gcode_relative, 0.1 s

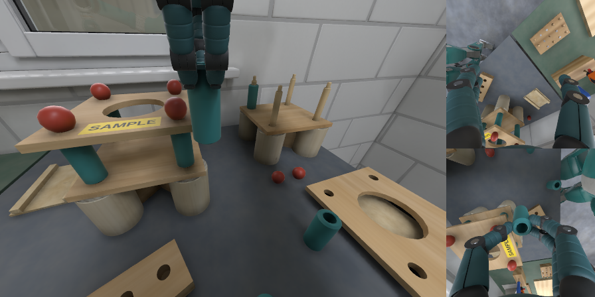R 304 -156 290, 0 1 -100, -80 61 0, 23, tips 0 -20 145, 12 21 147, -12 20 146. L 429 332 294, 0 0 -100, 94 34 0, 126, tips 0 75 146, 12 -74 147, -12 -74 147. Base. Head -43 34. Camera 173 -60 305, 60 -56 -57, -68 -73 0

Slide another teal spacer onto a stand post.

T1 G91 G1 X2.7 Y-25.3 Z4.9 A0.0 B0.1 C-3.3 S8.5
T1 M100 (index) 0.0 -1.0 0.0
T1 M100 (middle) 0.0 -1.0 -1.0
